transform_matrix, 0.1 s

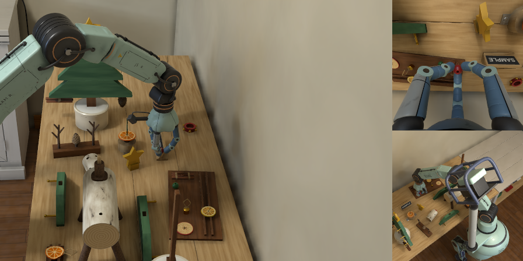R 515 223 114, 1 0 -100, 48 88 0, 15, tips 0 -15 146, 14 8 146, -13 8 146. Base. Camera 312 -1148 1147, 18 80 -57, 98 -16 8
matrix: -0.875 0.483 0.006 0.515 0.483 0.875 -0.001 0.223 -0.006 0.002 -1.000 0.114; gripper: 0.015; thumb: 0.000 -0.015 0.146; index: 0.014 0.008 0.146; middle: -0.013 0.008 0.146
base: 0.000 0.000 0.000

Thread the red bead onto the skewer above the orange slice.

matrix: -0.875 0.483 0.003 0.495 0.483 0.875 0.003 0.272 -0.002 0.004 -1.000 0.132; gripper: 0.000; thumb: 0.000 -0.007 0.142; index: 0.003 0.002 0.140; middle: -0.003 0.001 0.140
